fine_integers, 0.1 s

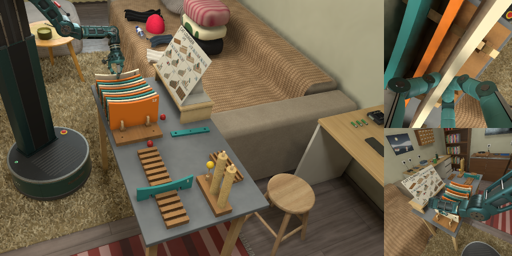R 338 336 880, 3 -1 -100, -84 53 -3, 5, tips 0 -19 153, 6 3 150, -5 3 151. Base. Camera 1558 -893 2014, -36 66 -66, 82 56 11
33833,33619,88028,-15074,27360,-414,506,0,-1941,15257,583,337,14979,-550,318,15139,0,0,0

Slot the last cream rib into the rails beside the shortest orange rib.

33805,33571,86429,-15069,27349,-414,1137,0,405,13989,-1505,-857,13384,1835,-1074,13247,0,0,2
